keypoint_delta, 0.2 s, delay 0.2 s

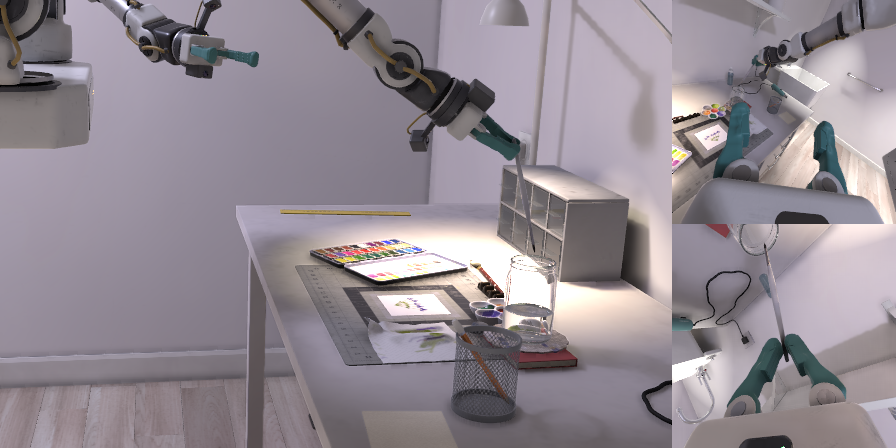R 247 197 1264, 83 55 3, 15 -28 95, 4. L -164 108 1509, 71 7 -70, -70 -9 -71, 72. Camera 505, 1 24 97, 100 -4 0

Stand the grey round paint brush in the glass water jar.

R513572508499502496501499504 L500500500
